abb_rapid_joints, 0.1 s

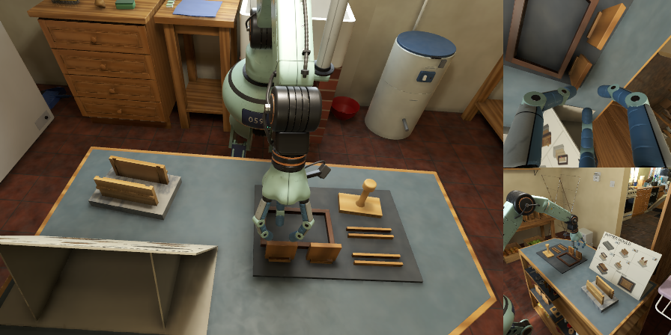R joints -7 30 83 -3 39 5, 620 72 128, 32 2 -95, 95 6 32, 38, tips 0 -27 146, 23 14 147, -23 14 146. Torso joints 234. Base. Camera 944 25 655, -68 -4 -73, -9 100 3
MoveAbsJ [-6.8,29.9,83.4,-3.0,38.7,5.1], vmax, fine, tool0;
g_MoveTo 37.8;
Set_thumb [0.0,-26.9,146.2];
Set_index [23.2,13.5,146.8];
Set_middle [-23.2,13.6,146.4];
Set_torso [233.8];
Set_base [0.0,0.0,0.0];

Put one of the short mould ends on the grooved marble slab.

MoveAbsJ [-7.7,32.4,80.3,-3.2,41.8,5.8], vmax, fine, tool0;
g_MoveTo 37.4;
Set_thumb [0.0,-26.9,146.1];
Set_index [22.5,13.0,146.8];
Set_middle [-23.3,13.6,146.3];
Set_base [-0.2,0.2,0.0];
